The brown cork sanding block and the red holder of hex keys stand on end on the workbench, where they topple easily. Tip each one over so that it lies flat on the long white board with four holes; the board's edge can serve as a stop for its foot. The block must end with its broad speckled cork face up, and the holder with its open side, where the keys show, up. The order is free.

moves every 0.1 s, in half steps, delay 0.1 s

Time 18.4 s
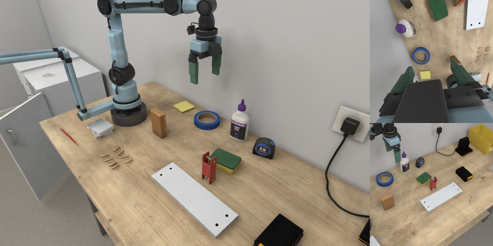C535 R514586441500600500425500434094

hold
R503504486496510504500
R508508464492524508500
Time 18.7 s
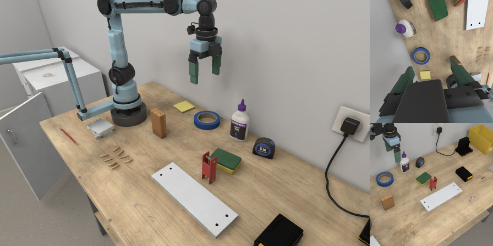C535 R514586441500600500425500434094

R513514441485542513500
R514520427479554517500
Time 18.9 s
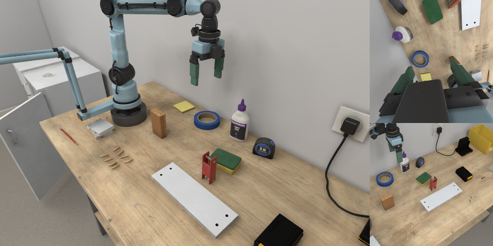C535 R515587438497600498420496440094

R516524419473562517500
R517524415469566516500
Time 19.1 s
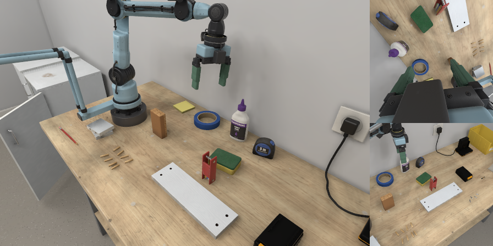C535 R516589431490599492411488456094

R517526413465566514500
R515528415461564512500
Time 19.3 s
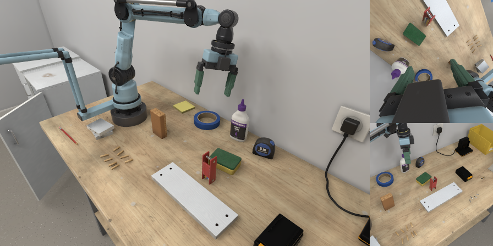C535 R518592420479596483404477486094

R516532417458562508500
R516536419456560506500
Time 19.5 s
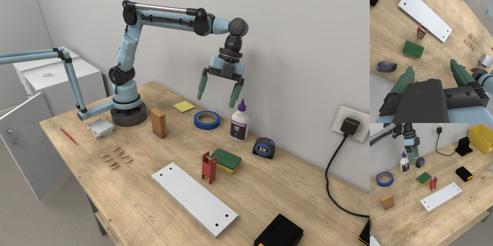C535 R520595411470592475405473512094

R512542421452560505500
R510548427450558503500
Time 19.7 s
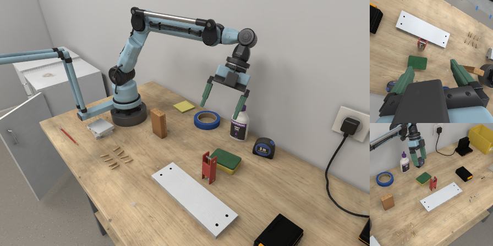C535 R521599403462587468410474536094

R505554440450552499500
R500558456452546499500
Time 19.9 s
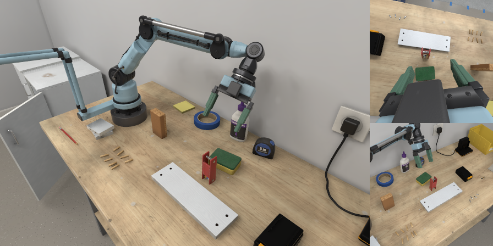C535 R522604395454580462420482558094

R496558470462534498500
R495554484476522497500
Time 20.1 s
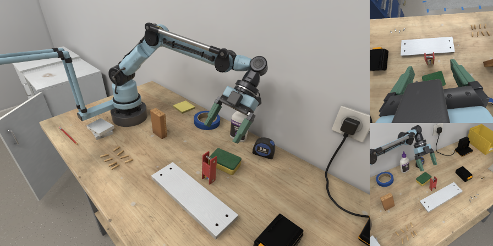C535 R522610391448574457430493571094

R496538492488510499500
R498518498
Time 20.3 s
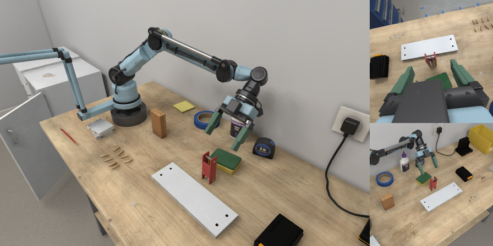C535 R521615390446571455435499576094

R500504500
hold
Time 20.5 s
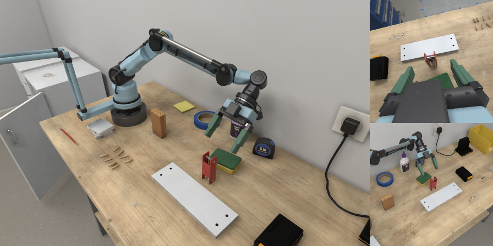C535 R521617390446570454436500576094

R500500500
R498506498500500500472
R491528488
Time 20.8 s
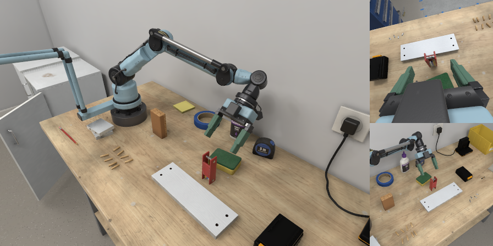C535 R521617390446571454435500576094

R483550479
R475570473500502498500
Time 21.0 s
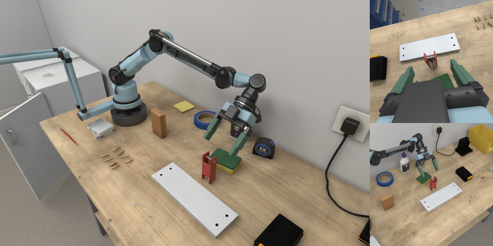C535 R520619389446571454435500576094

R471576474
R475566479
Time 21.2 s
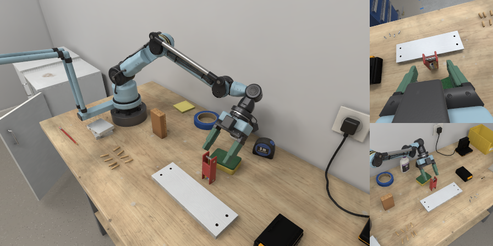C535 R517628385446571455436500577069

R481546485
R492524492
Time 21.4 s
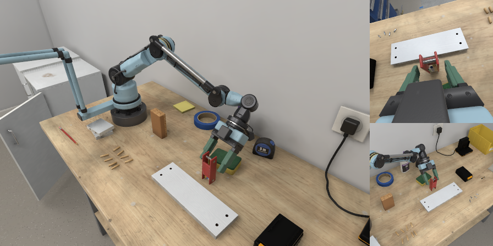C535 R515634383446571455436500577066

hold
R500500500
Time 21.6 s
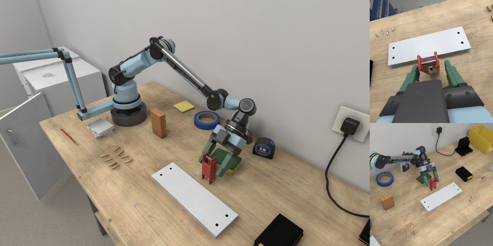C535 R514636383446571455436500577066

R500500500500500500460
R500500500500500500460
R500500500500500500460
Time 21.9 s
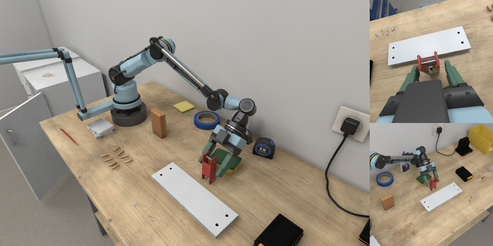C535 R514636383446571455436500577066

R500500500500500500460
R500500500500500500460
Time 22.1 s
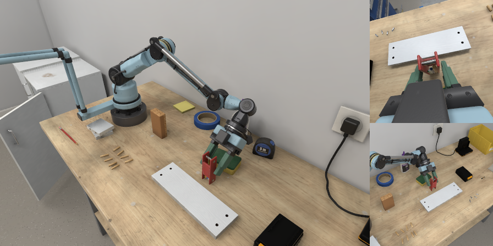C535 R514636383446571455436500577049

R500500500500500500460
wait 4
R498480500495504490500
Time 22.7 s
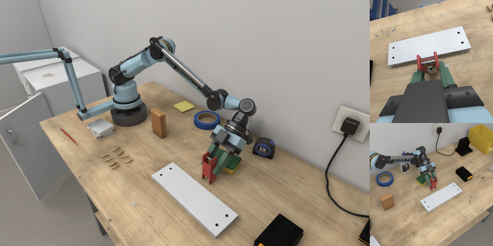C535 R514636383446571455436500577040

R494460498489510479500
R484456495480518463500
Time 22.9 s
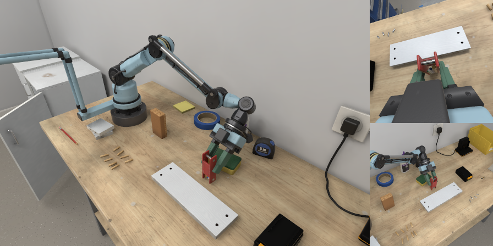C535 R514635383447572454437503577040

R478464493473524449500
R470474492471528438500
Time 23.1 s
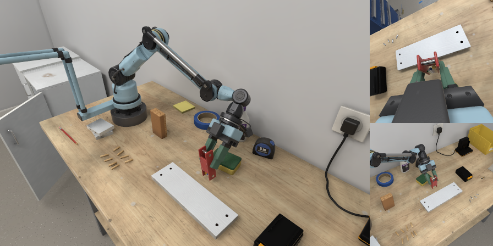C535 R512629382456576452445520581040

R464482492472532433500
R459488490478534431500
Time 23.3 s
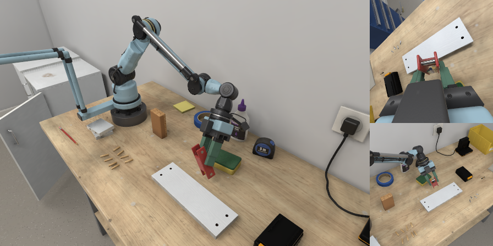C535 R509627381469579447461540583040

R459492490484534431500
R460494492488536431500
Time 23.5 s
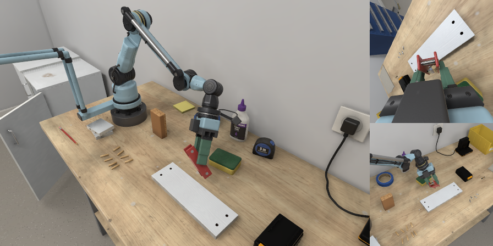C535 R504626380483582445483553583040

R460498494494536430500
R460502492498536430500
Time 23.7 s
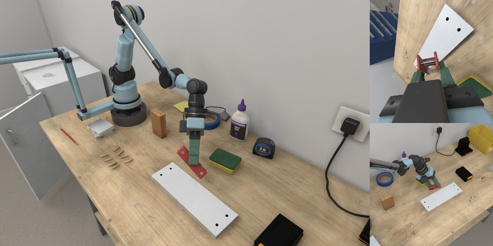C535 R501626380493582444501557582040

R460508492502534428500
R462514494508534429500
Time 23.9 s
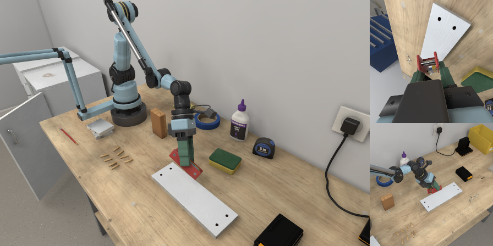C535 R496626379510582443531552580040

R466520496512534429500
R476528497516532433500
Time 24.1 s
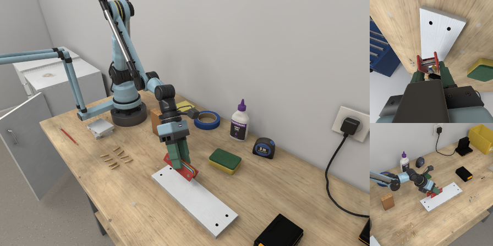C535 R493628378521580444548542577040

R484534497519526439500
R492542498516518455500
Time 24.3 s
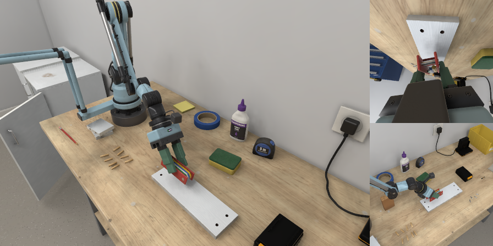C535 R490631378537575445568519571040

R496542500510512471500
R500528502507506486500
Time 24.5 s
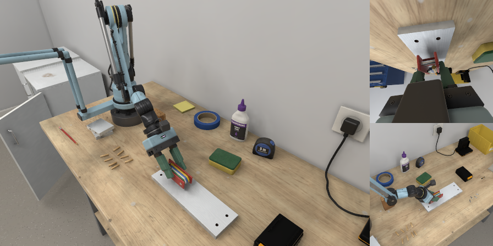C535 R489634377543572446573507568040

R500512502
hold
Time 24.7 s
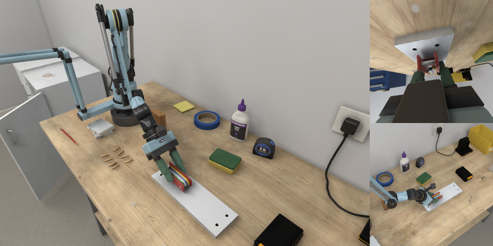C535 R489638377547571447575500566040

hold
hold
R500502500
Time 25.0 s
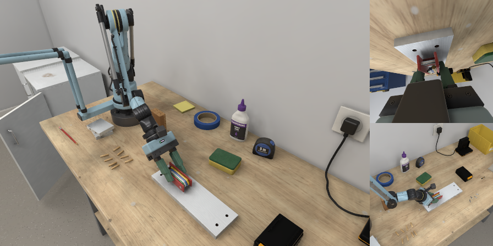C535 R489638378547571447575500566040

R500506500
R500510500
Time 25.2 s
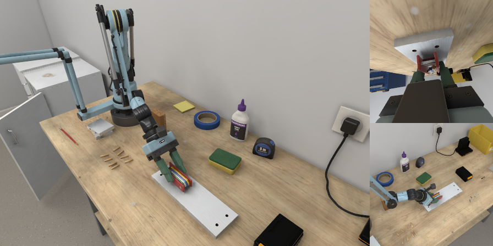C535 R489639378546571447575500566040

R500510500
R500512500
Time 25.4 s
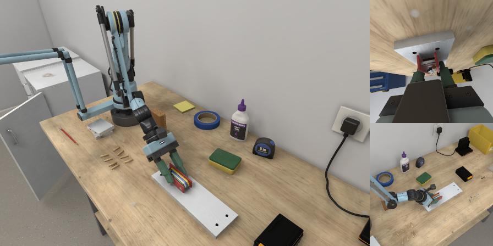C535 R489640378547571447575500566040

R500512500
R500498500
